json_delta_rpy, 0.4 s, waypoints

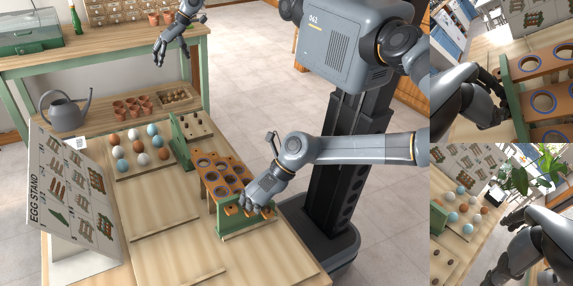R 469 -416 289, 0 0 -100, 100 0 0, 96, tips 17 -13 122, 29 106 123, 6 107 125, -18 107 121. L 501 209 120, -1 -21 -98, -98 -21 6, 0, tips 14 -35 122, 25 -59 124, 6 -45 63, -14 -43 56. Base. Camera 840 681 812, -34 -69 -63, -89 45 -2

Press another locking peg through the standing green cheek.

{"right": {"position": {"x": 0.6, "y": 0.2, "z": -0.3}}, "left": {"position": {"x": 0.0, "y": -0.2, "z": -15.4}, "rotation": {"roll": 1.1, "pitch": 0.2, "yaw": 0.0}, "grip": 0.01, "thumb": {"thumb_x": 8.0, "thumb_y": -26.0, "thumb_z": -11.0}, "index": {"index_x": -1.9, "index_y": 24.8, "index_z": -12.5}, "middle": {"middle_x": 0.0, "middle_y": -0.1, "middle_z": 0.0}, "ring": {"ring_x": 0.1, "ring_y": 0.0, "ring_z": -0.1}}}
